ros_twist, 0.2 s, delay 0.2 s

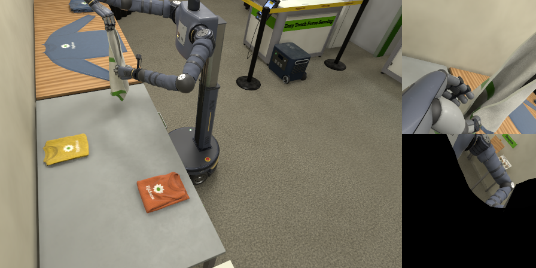R 526 -85 1352, -6 6 -100, -70 71 9, 0, tips 18 47 121, 23 58 125, 4 56 125, -12 52 122, -28 54 109. L 495 2 1148, -12 -95 -30, -99 12 0, 30, tips 16 -26 123, 21 -71 125, 4 -72 125, -12 -72 122, -28 -74 109. Base. Camera 718 1495 2026, -34 -63 -69, -91 40 8

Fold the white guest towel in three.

right_twist: {linear: {x: 0.000, y: 0.000, z: 0.000}, angular: {x: 0.00, y: 0.00, z: 0.00}}
right_gripper: {position: 0.000}
right_thumb: {thumb_x: 0.000, thumb_y: 0.000, thumb_z: 0.000}
right_index: {index_x: 0.000, index_y: 0.000, index_z: 0.000}
right_middle: {middle_x: 0.000, middle_y: 0.000, middle_z: 0.000}
right_ring: {ring_x: 0.000, ring_y: 0.000, ring_z: 0.000}
right_little: {little_x: 0.000, little_y: 0.000, little_z: 0.000}
left_twist: {linear: {x: -0.015, y: -0.104, z: -0.006}, angular: {x: 0.00, y: 0.00, z: 0.00}}
left_gripper: {position: 0.031}
left_thumb: {thumb_x: 0.003, thumb_y: 0.000, thumb_z: -0.002}
left_index: {index_x: 0.000, index_y: 0.000, index_z: 0.000}
left_middle: {middle_x: 0.000, middle_y: 0.000, middle_z: 0.000}
left_ring: {ring_x: 0.000, ring_y: 0.000, ring_z: 0.000}
left_little: {little_x: 0.000, little_y: 0.000, little_z: 0.000}
cmd_vel: {linear: {x: 0.000, y: 0.000}, angular: {z: 0.00}}
